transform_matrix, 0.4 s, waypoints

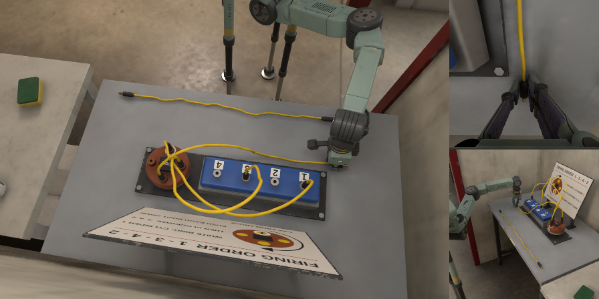R 816 138 21, 4 16 -99, -98 21 0, 15. Base. Camera 1116 -191 922, -38 0 -93, 6 100 -2
matrix: -0.208 -0.977 0.036 0.816 -0.965 0.211 0.157 0.138 -0.161 -0.002 -0.987 0.021; gripper: 0.015
base: 0.000 0.000 0.000

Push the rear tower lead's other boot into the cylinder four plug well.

matrix: -0.207 -0.978 0.038 0.816 -0.965 0.210 0.157 0.138 -0.162 -0.004 -0.987 0.030; gripper: 0.000
